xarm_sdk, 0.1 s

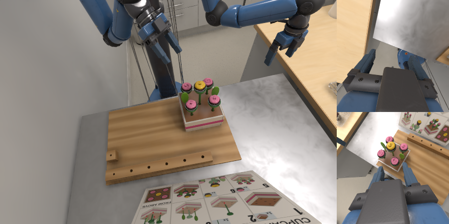R 401 61 309, 49 41 -76, 64 -77 0, 53. L 376 513 147, 0 0 -100, 21 -98 0, 94. Base. Camera 860 35 697, -52 -5 -86, 15 98 -15
right.set_servo_cartesian([401.2, 60.9, 309.4, -180.0, -40.1, 39.9])
right.set_gripper_position(479)
left.set_servo_cartesian([375.9, 512.5, 146.7, -179.9, 0.0, 11.8])
left.set_gripper_position(850)
base.move(0.0, 0.0, 0.0)

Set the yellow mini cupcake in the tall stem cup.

finish()
